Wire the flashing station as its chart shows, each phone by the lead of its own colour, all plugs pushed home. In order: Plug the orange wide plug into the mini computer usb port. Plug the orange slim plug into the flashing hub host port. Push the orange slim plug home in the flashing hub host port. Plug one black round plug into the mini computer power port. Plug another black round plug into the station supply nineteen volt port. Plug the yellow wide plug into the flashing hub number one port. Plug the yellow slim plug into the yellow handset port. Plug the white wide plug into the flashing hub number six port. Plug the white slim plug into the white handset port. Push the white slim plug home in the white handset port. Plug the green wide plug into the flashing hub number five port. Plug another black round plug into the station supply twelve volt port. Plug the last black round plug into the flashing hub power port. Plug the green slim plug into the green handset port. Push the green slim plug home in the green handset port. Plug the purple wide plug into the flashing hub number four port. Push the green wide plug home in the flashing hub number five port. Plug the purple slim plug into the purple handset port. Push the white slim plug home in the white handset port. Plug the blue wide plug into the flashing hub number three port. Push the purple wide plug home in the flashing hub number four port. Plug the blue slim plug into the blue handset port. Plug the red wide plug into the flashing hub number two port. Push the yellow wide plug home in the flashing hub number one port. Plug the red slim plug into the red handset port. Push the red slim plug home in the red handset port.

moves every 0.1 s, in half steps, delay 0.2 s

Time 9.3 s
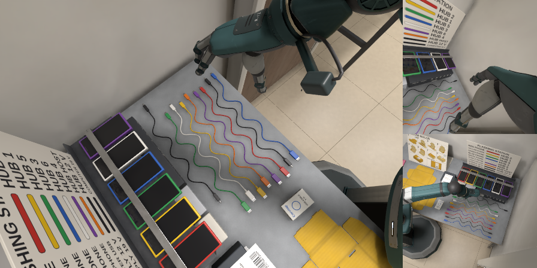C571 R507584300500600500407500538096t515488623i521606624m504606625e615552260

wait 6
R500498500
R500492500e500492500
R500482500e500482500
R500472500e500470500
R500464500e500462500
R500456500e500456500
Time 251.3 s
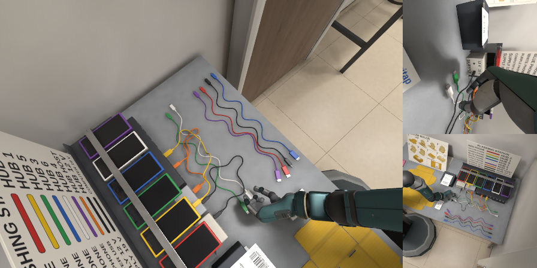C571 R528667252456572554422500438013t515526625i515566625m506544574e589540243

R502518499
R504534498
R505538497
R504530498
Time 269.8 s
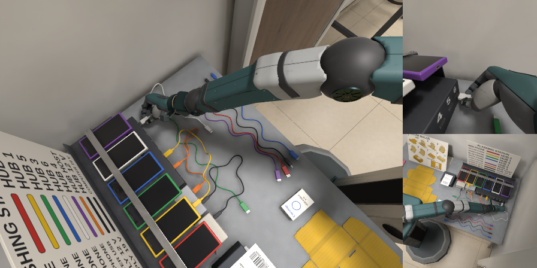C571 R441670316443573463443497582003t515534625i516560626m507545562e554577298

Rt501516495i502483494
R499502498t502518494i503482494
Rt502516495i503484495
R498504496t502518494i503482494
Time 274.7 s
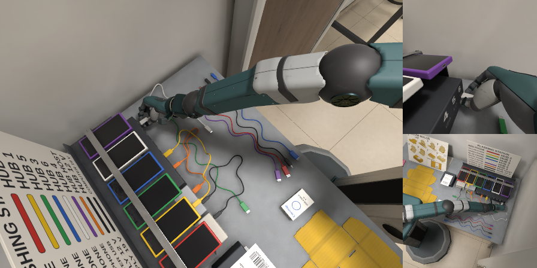C571 R439670314443573462442497581007t518533625i517564627m507545562e554579297

Rm500500507
R501500502500500500500t499501500
R505498504i500499500m500500502
R509496509500502500500m500500502
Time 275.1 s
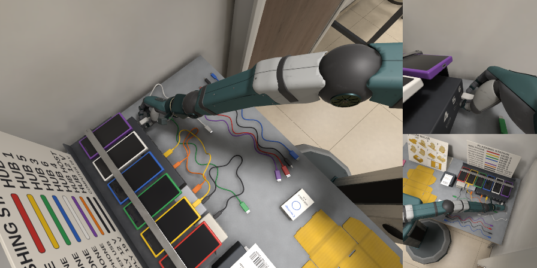C571 R439670314443573462442497581010t516529625i515565626m507543571e554579297

R512496509i500499500
R512496509
R512498509500502500500
R510498510
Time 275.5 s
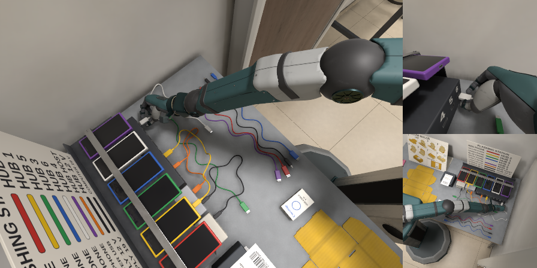C571 R441670316443573463443497582009t515530625i515565626m507543574e554577297

R508498507
R504500503
hold
hold
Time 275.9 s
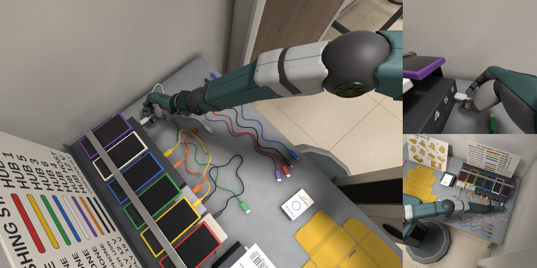C571 R443669317442573463444497582009t515530625i515564626m507543574e554574298

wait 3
R504502503
R506504503
R507506505
R507506505500502500500
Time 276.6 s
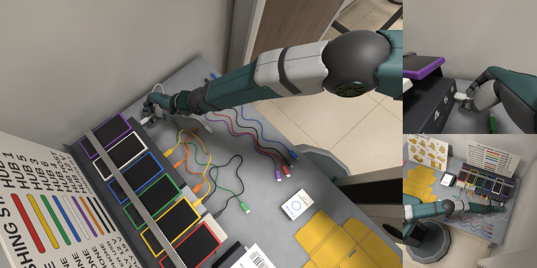C571 R443670317443573463444497582009t515530625i515564626m507543574e554574298

hold
hold
R500500500500500500500
Rt499506500i500494500
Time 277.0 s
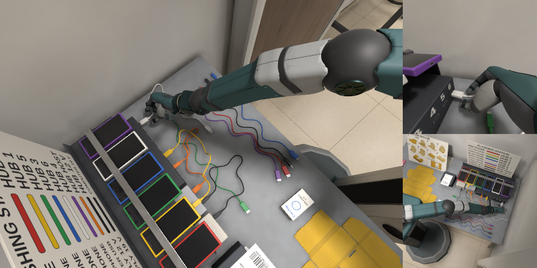C571 R444671318442573464444497583009t515530625i515564626m507543574e554574299

hold
Rt500507500i501494500
Rt501505499i501496499
Rt501510497i501491497m500500498
Rt500501500i500499500m499500500
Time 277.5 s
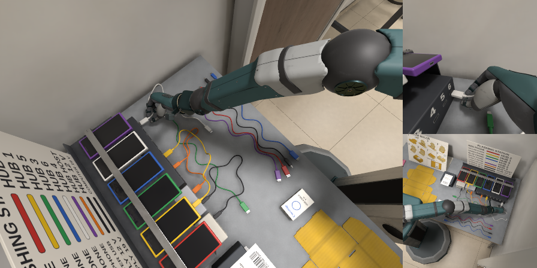C571 R444671318442573464444497583001t515535625i516559626m507543574e554574299

hold
Rt500503499i500497499
Rt501509497i501491497m500500497
Rt501507498i501494498
